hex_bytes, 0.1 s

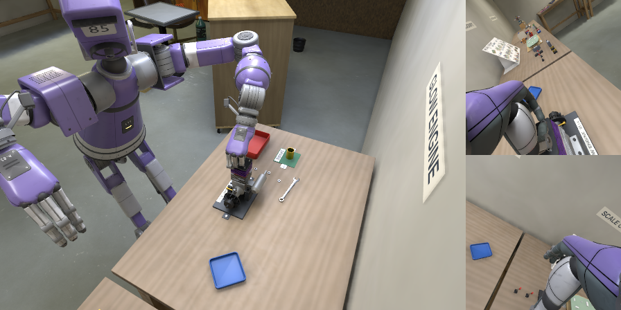R -312 410 299, 0 100 0, 79 0 -61, 96, tips 15 -12 123, 21 106 124, 4 106 125, -13 107 122. L 3 637 648, 1 100 1, 36 -2 93, 0, tips 18 -36 105, 18 -57 108, 6 -44 66, -10 -41 58. Base. Camera 796, 0 68 74, 100 1 0

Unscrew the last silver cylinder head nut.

8008008008008008000008008008008008008008008008008008008007FC8067FF8077FF638FFF800800800800800800800800800800800800800800800
